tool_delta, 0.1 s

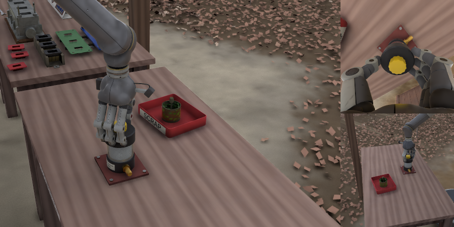R -128 686 1076, 0 100 0, -31 0 -95, 83, tips 0 -53 176, 30 43 178, 0 53 178, -30 44 178. Base. Camera 821, 1 50 86, 100 -3 0

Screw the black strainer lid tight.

R499500500500500505485t500533493i500485498m500477497r500484497 B500500500
